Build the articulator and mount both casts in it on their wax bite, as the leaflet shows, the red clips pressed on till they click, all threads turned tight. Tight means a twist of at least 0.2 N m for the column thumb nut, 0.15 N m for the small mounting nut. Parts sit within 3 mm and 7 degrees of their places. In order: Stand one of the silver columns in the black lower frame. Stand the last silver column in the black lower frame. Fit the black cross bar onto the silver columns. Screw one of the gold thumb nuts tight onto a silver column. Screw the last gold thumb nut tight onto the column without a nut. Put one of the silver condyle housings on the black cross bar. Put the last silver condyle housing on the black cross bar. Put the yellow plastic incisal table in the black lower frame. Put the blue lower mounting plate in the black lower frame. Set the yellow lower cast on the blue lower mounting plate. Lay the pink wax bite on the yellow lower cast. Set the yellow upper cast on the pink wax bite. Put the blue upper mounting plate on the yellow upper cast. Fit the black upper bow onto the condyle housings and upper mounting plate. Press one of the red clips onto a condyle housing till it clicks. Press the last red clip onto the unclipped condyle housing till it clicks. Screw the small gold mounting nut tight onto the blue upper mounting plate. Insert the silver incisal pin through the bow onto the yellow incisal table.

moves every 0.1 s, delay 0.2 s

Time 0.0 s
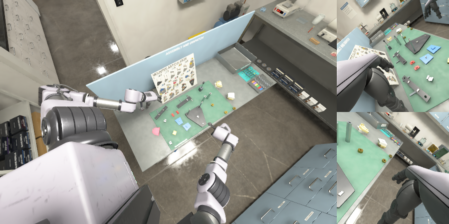C567 R596714299500600500585500552096t515488623i526605624m505606625r484606622l460602603e541626222 L473686342500600500415500448096t515512623i526395624m505394625r484394622l460398603e380604310 E558568

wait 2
Rr501490501l500498501
Rr504458494l505476507
Rr505436467l511447495
Rr504447447l512439467
Rr501476456l508460453
Rr500496477l502488464
Rr500499493l499501484
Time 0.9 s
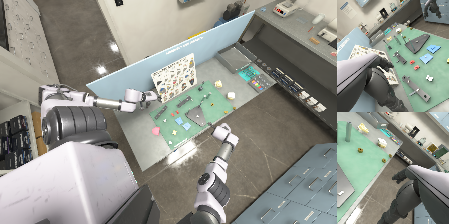C567 R596714299500600500585500552096t515488623i526605624m505606625r489543593l471550599e541626222 L473686342500600500415500448096t515512623i526395624m505394625r484394622l460398603e380604310 E558568

Rr500500495l500501494
L499504498497496501500
L497511495492489503500
Rl500500499 L500515488487486504500
L504516480485488504500
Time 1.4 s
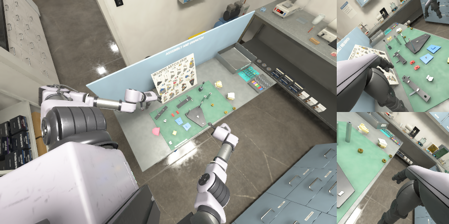C567 R596714299500600500585500552096t515488623i526605624m505606625r489539568l473538561e541626222 L473686342500600500415500447096t515512623i526395624m505394625r484394622l460398603e380605309 E558568

L510515474484492503500
L515514469483496502500
L519512467483499500500
L522510465484501499500
L524507464484502498500
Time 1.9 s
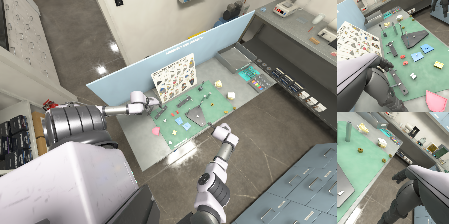C567 R596714299500600500585500552096t515488623i526605624m505606625r489540567l473538560e541626222 L475693332496597475427480435096t515512623i526395624m505394625r484394622l460398603e386623296 E558568

L526503463484504497500
L527499464484505496500
L528496464485506495500
L529494465486508494500
L529491465486509493500
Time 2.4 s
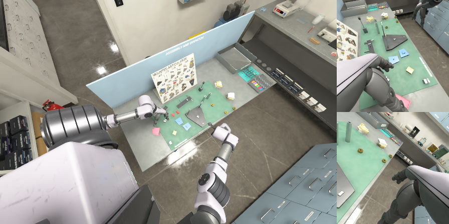C567 R596714299500600500585500552096t515488623i526605624m505606625r489540566l473538559e541626222 L488697310497584446423464448096t515512623i526395624m505394625r484394622l460398603e399638284 E558568

L528488467487509492500
L526486469488509492500
L525485470489509492500
L524484472490509492500
L522483474491509492500
